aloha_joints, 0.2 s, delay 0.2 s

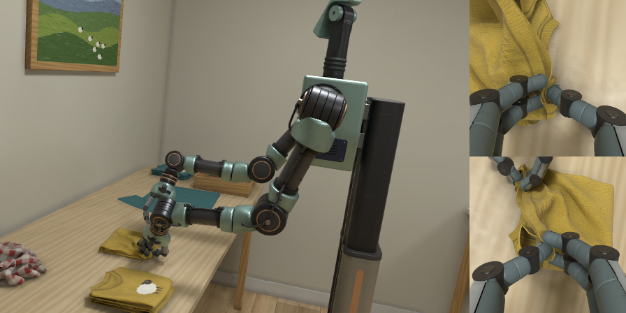R joints 27 -9 65 19 -82 -15, 590 -47 83, 14 47 -87, 94 23 27, 0, tips 0 -4 142, 12 3 144, -12 5 145. L joints 12 -8 73 25 -66 -10, 546 52 21, 30 -52 -80, -94 -4 -33, 0, tips 0 8 142, 12 -9 144, -12 -9 144. Torso joints 824. Base. Camera 91 1359 646, 16 -97 -19, -98 -19 12
[0.202, -0.145, 1.269, 0.441, -1.158, -0.168, 0.00, 0.000, 0.008, 0.142, 0.012, -0.009, 0.144, -0.012, -0.009, 0.144, 0.473, -0.165, 1.129, 0.340, -1.430, -0.255, 0.00, 0.000, -0.004, 0.142, 0.012, 0.003, 0.144, -0.012, 0.005, 0.145, 0.824, 0.000, 0.000, 0.000]

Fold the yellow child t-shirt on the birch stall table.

[0.216, -0.144, 1.242, 0.445, -1.139, -0.175, 0.00, 0.000, -0.010, 0.134, 0.012, 0.005, 0.138, -0.012, 0.006, 0.139, 0.476, -0.165, 1.126, 0.340, -1.429, -0.255, 0.00, 0.000, 0.013, 0.132, 0.012, -0.009, 0.138, -0.012, -0.011, 0.137, 0.824, 0.000, 0.000, 0.000]
